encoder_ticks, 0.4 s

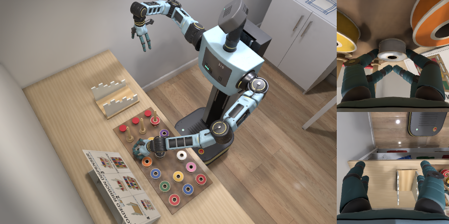R joints -63 73 89 122 97 -115 -73, 296 -453 288, 0 0 -100, 0 100 0, 112, tips 19 -66 131, 19 66 131, -19 66 131, -19 -66 131. L joints 76 17 -106 54 -68 29 59, 650 21 39, 37 -52 -77, 82 58 0, 49, tips 19 32 130, 19 -34 131, -19 -8 124, -19 8 124. Torso joints 693. Base. Camera 860 524 1333, -33 -40 -86, -81 59 4
1337,2881,3057,3440,3154,737,1221,112,19,-66,131,19,66,131,-19,66,131,-19,-66,131,2915,2240,846,2660,1274,2381,2715,49,19,32,130,19,-34,131,-19,-8,124,-19,8,124,693,0,0,2048

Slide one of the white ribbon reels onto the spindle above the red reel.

1337,2880,3057,3441,3154,737,1220,112,19,-66,131,19,66,131,-19,66,131,-19,-66,131,3024,2292,807,2794,1238,2398,2840,34,19,19,129,19,-12,127,-19,-15,128,-19,14,128,694,0,0,2048
